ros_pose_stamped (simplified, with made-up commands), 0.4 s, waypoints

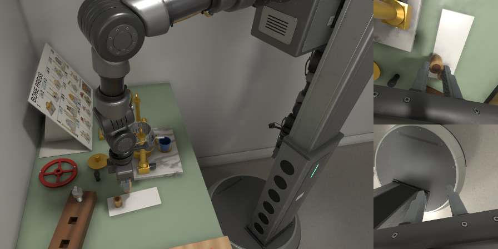R 83 -172 523, 3 23 -97, 47 -86 -19, 40. L 117 641 838, 1 0 -100, -95 32 -1, 25. Base. Camera -405 830 1572, 58 -47 -66, -59 -81 6
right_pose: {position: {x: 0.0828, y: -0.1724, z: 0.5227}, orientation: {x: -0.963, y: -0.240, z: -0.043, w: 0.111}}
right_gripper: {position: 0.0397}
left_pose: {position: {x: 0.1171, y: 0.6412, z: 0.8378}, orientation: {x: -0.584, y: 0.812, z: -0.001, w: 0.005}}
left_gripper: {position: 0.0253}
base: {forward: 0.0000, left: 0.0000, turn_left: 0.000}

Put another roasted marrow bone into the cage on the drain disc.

right_pose: {position: {x: 0.0828, y: -0.1725, z: 0.5226}, orientation: {x: -0.963, y: -0.240, z: -0.043, w: 0.111}}
left_pose: {position: {x: 0.2283, y: 0.5889, z: 0.9435}, orientation: {x: -0.761, y: 0.648, z: 0.001, w: 0.002}}
left_gripper: {position: 0.0000}
